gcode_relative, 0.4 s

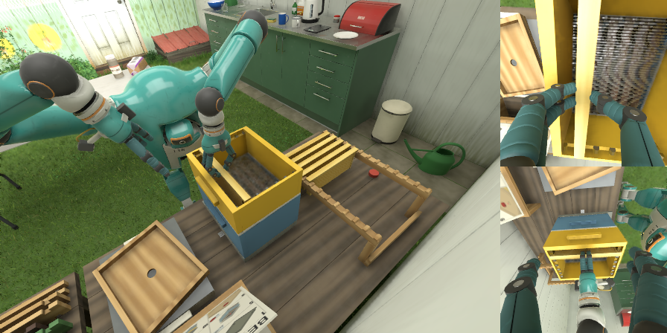R 459 -161 1185, 0 37 -93, -100 2 0, 126, tips 0 -75 146, 12 74 146, -12 74 147. L 457 2 1022, 1 -6 -100, 0 100 -6, 16, tips 0 16 144, 12 -16 146, -12 -17 146. Base. Camera 949 -186 1528, -61 37 -70, 58 81 -8

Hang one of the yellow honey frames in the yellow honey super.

T2 G91 G1 X-0.6 Y-0.3 Z-1.4 A0.0 B0.0 C0.0 S26.5
T2 M100 (thumb) 0.0 28.2 10.6
T2 M100 (index) 0.0 -23.3 7.5
T2 M100 (middle) 0.0 -24.5 8.3
